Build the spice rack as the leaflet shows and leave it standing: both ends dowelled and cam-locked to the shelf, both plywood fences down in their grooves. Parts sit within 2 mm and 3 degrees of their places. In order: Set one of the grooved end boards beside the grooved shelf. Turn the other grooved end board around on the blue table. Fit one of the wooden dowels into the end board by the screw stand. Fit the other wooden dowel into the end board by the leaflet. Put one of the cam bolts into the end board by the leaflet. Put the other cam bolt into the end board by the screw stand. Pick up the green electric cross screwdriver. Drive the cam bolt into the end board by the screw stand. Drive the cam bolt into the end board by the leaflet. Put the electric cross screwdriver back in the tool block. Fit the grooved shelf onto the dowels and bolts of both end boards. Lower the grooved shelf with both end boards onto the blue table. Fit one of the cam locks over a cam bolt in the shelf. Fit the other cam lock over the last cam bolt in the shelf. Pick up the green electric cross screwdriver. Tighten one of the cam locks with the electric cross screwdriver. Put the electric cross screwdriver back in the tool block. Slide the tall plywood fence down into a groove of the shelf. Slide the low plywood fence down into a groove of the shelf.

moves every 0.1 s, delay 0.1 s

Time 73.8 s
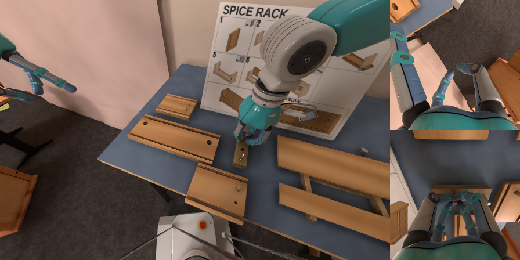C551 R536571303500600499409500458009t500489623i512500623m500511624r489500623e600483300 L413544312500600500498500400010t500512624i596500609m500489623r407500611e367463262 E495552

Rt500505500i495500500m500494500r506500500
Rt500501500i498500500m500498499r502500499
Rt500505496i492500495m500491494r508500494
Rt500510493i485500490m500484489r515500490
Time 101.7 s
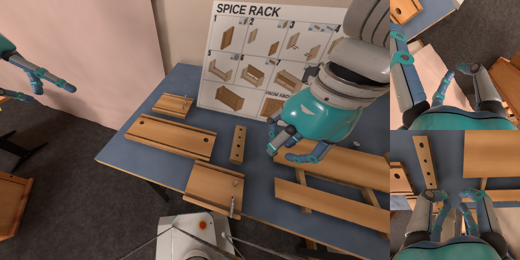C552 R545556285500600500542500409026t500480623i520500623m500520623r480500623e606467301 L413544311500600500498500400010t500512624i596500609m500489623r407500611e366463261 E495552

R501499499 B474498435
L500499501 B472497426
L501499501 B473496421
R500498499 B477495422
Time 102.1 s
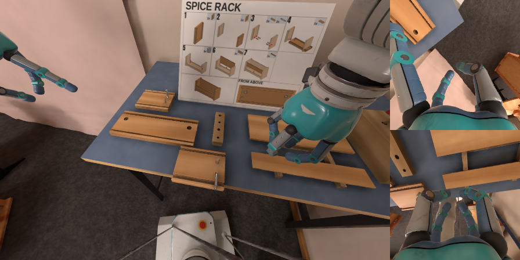C551 R545556286500600500542500409026t500480623i520500623m500520623r480500623e605468303 L413544312500600500498500400010t500512624i596500609m500489623r407500611e366464261 E495552

B481493430
B487492447
B494491466
L499499500
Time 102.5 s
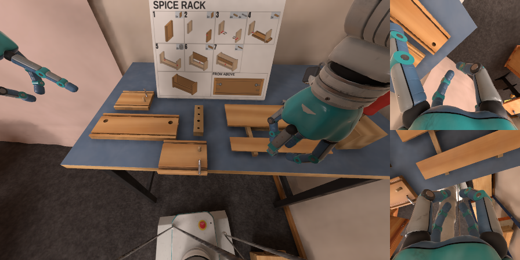C551 R545556286500600501542501409026t500480623i520500623m500520623r480500623e606467301 L413544312500600500498500400010t500512624i596500609m500489623r407500611e366464262 E495552

L498500500
R499499499 L498499497
hold
hold
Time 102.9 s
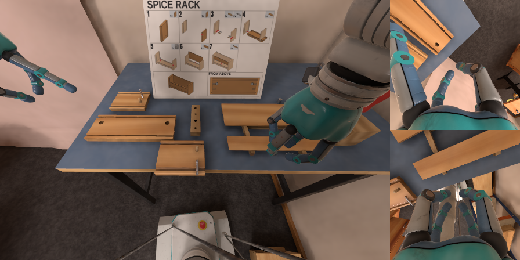C551 R545556286500600501542500409026t500480623i520500623m500520623r480500623e607467299 L413544312500600500498500400010t500512624i596500609m500489623r407500611e367463262 E495552

hold
L500499500m500499500 B500500500
Lt500510503m500489503
Lt500531506m500469506
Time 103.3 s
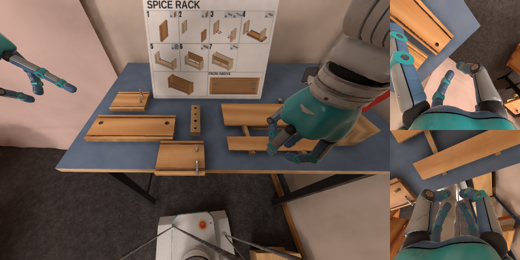C551 R545556286500600500542500409026t500480623i520500623m500520623r480500623e607467299 L413544312500600500498500400010t500512624i596500609m500488623r407500611e367463262 E495552

Lt500547504m500450503r498500498
Lt500549497m500449497
Lt500534494m500463494
Lt500518494r498500498
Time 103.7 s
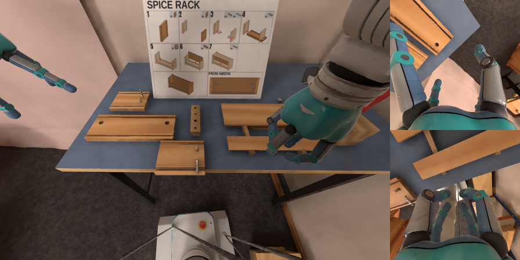C551 R545556286500600500542500409026t500480623i520500623m500520623r480500623e607467299 L413544312500600500498500400108t500561627i596500609m500440627r408500612e367463262 E495552

Lr496500496
hold
L504500498500498500500t500495500m500504500
L518504494500490500500t500487500m500512500
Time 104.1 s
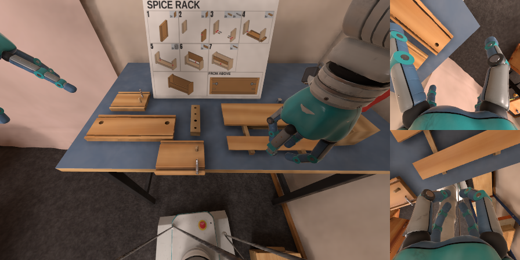C551 R545556286500600500542500409026t500480623i520500623m500520623r480500623e607467299 L413544312500600500498500400126t500573623i596500609m500428623r408500612e367463262 E495552

L534508489501482499500
L547511486501476499500t500490499m500510499
L553512484501473499500t500493499m500510499
L555513483501471499500t500495500m500510500
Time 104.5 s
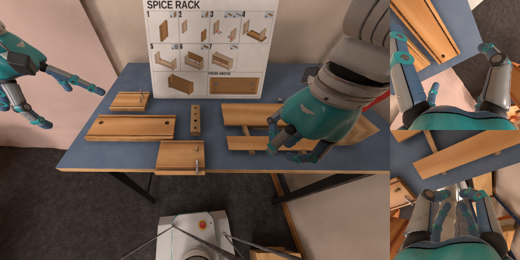C551 R545556286500600500542500409026t500480623i520500623m500520623r480500623e607467299 L429548307501600501527500404104t500559623i596500609m500441624r408500612e370468267 E495552

L555514483501470499500t500495500m500511500
L556514483501470499500t500495500m500512499
L556513483501470499500t500493500m500511497
L555513484501470499500t500492500m500512493
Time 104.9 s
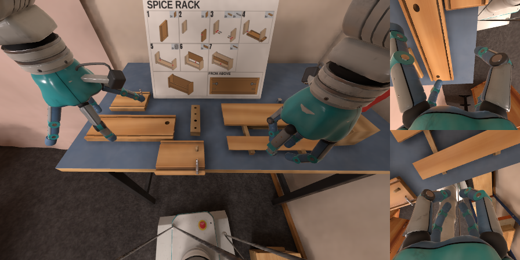C551 R545556286500600500542500409026t500480623i520500623m500520623r480500623e607467299 L454555299501600503566501425085t500552623i596500609m500454623r408500612e383480278 E495552

L555514484501471499500t500492500m500514489
L555514483501471499500t500492498m500512490
L555514483502471498500t500492496m500511494
L555514484502471498500t500490492m500511498
